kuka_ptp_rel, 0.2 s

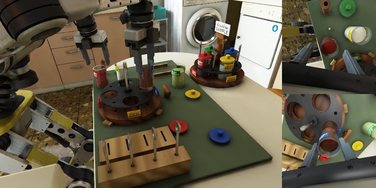R joints 116 21 -106 82 -66 88 -84, 483 -81 162, 0 0 -100, 63 77 0, 52. L joints 135 23 -117 127 -60 71 -17, 297 88 122, 4 13 -99, 97 -25 0, 76. Torso joints 262. Base. Camera 464 -627 400, -1 85 -53, 100 -5 -8

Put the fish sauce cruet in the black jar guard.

R: PTP_REL {A1 -0.71, A2 -1.37, A3 0.46, A4 0.85, A5 -0.75, A6 -0.70, A7 -1.71}
R: GRIP(41.2)
L: PTP_REL {A1 0.09, A2 0.09, A3 0.05, A4 0.06, A5 0.07, A6 0.05, A7 -0.01}
